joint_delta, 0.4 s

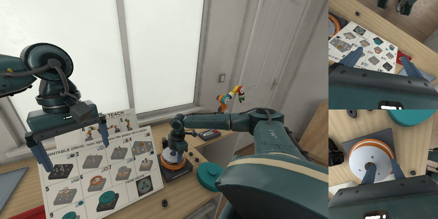R joints 83 79 -97 103 86 -77 -48, 401 -425 99, 0 0 -100, -96 29 0, 42. L joints 110 2 -82 78 -72 102 -100, 412 -65 356, 0 0 -100, 0 100 0, 110. Torso joints 392. Base. Camera 98 -62 575, 68 -62 -40, -67 -74 0

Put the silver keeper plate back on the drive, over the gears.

R487497495497493517502491 L500500500501500500500500 B500500500
